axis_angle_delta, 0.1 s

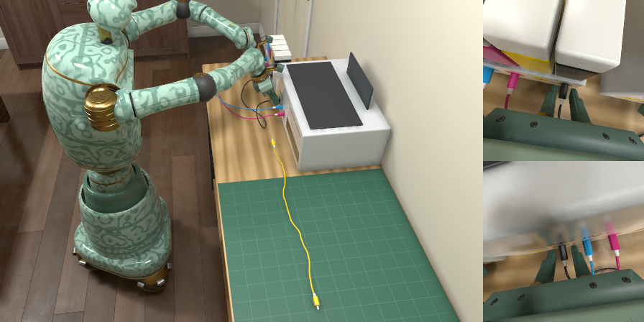R 697 39 898, 48 -2 -88, -3 -100 0, 30. L 701 219 898, 51 0 -86, -3 -100 -1, 24. Base. Camera 339 -1358 1935, 11 71 -69, 99 -16 0

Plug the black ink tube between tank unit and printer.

right position: 0.0 0.0 0.0; rotation: 0.02 1.00 0.02 0.2; gripper: 3.2
left position: 0.0 0.0 0.0; rotation: -0.20 0.92 -0.34 0.2; gripper: 3.2
base: 0.0 0.0 0.0
